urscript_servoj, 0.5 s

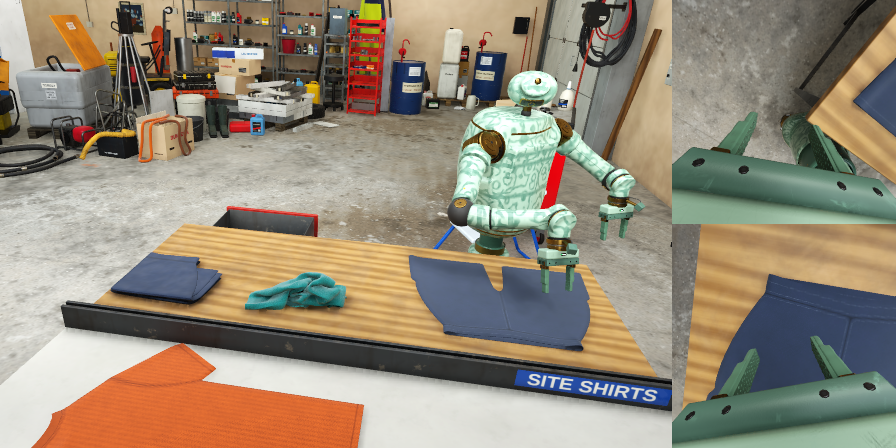R joints 43 53 -39 102 83 -111 91, 506 -371 944, 27 -14 -95, -39 -92 2, 72. L joints 51 37 -57 120 102 -131 91, 410 159 948, 13 -2 -99, -38 -92 -3, 72. Torso joints 372. Base. Camera 1137 -1693 1697, -73 55 -40, 59 81 3
servoj([0.7535, 0.9207, -0.6887, 1.7841, 1.4495, -1.9309, 1.5808]) # right
rq_move(88) # right
servoj([0.8909, 0.6514, -0.9955, 2.0927, 1.7722, -2.2795, 1.5855]) # left
rq_move(88) # left
set_torso([0.372])
set_base([0.000, 0.000, 0.0000])

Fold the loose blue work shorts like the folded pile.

servoj([0.8678, 0.7332, -0.7137, 1.4410, 1.2573, -1.8790, 1.6335]) # right
rq_move(118) # right
servoj([0.9579, 0.3002, -1.1265, 1.8238, 1.7643, -2.3419, 1.4900]) # left
rq_move(118) # left
set_base([0.000, 0.000, 0.0001])
